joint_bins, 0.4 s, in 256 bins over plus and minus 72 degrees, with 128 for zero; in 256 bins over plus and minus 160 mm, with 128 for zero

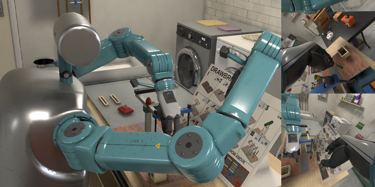R joints 122 55 -66 77 122 -97 -1, 507 -276 292, -27 27 -93, 71 71 0, 32, tips 15 23 124, 21 70 125, 4 70 125. L joints 127 4 -92 96 112 -51 1, 392 -151 138, 0 0 -100, 1 100 0, 1, tips 15 -39 124, 21 -55 125, 4 -55 125. Torso joints 181. Base. Camera -45 -976 673, 36 85 -39, 92 -38 1

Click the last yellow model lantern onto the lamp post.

128 128 128 128 128 128 128 85 128 128 128 128 128 128 128 128 128 126 128 126 130 125 130 129 61 128 131 128 128 126 128 128 126 127 128 128 128 128
